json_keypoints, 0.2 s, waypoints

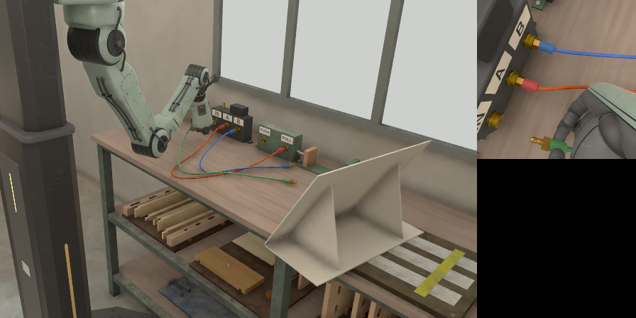R 643 256 56, 29 72 -63, -6 -64 -76, 0, tips 21 41 128, 25 68 130, 8 54 76, -13 51 68. Base. Camera -524 -1090 694, 66 63 -40, 70 -71 5
{"arm": {"points": [608.3, 169.1, 131.0, 643.5, 262.3, 63.3, 642.3, 249.2, 47.8], "thumb": [21.3, 41.3, 127.9], "index": [25.1, 67.7, 130.4], "middle": [8.4, 53.8, 75.5], "ring": [-13.5, 51.1, 67.7]}, "base": [0.0, 0.0, 0.000]}

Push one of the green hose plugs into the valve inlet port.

{"arm": {"points": [631.5, 174.3, 114.3, 661.9, 267.9, 44.8, 660.3, 254.7, 29.4], "thumb": [25.4, 62.4, 116.7], "index": [28.8, 47.0, 117.3], "middle": [8.4, 53.8, 75.4], "ring": [-13.4, 50.8, 67.6]}}
